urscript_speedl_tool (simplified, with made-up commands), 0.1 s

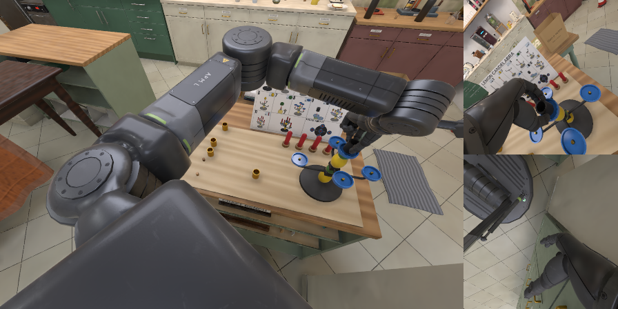R 244 719 -244, -47 48 -74, 42 86 30, 96, tips 15 -12 123, 24 105 124, 6 106 125, -10 40 66, -21 39 60. L 346 375 317, 0 100 0, -35 0 -94, 27, tips 15 -26 124, 24 -68 125, 6 -67 124, -10 -40 66, -21 -39 59. Base. Head 44 53. Camera 1453, 0 80 60, 100 0 0

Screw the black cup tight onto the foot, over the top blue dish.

right: speedl(in_tool([0.003, -0.001, -0.002, 0.00, 0.00, 0.00]), a=5)
right: rq_move(0)
right: set_thumb([0.000, 0.000, 0.000])
right: set_index([0.000, 0.000, 0.000])
right: set_middle([0.000, 0.000, 0.000])
right: set_ring([0.000, 0.000, 0.000])
right: set_little([0.000, 0.000, 0.000])
left: speedl(in_tool([-0.009, -0.002, -0.001, -0.04, -0.04, 1.99]), a=5)
left: rq_move(230)
left: set_thumb([0.001, -0.030, -0.015])
left: set_index([-0.001, 0.024, -0.015])
left: set_middle([0.000, 0.020, -0.008])
left: set_ring([0.000, 0.000, 0.000])
left: set_little([0.000, 0.000, 0.000])
set_base([0.000, 0.000, 0.00])
set_head([0.00, 0.00])
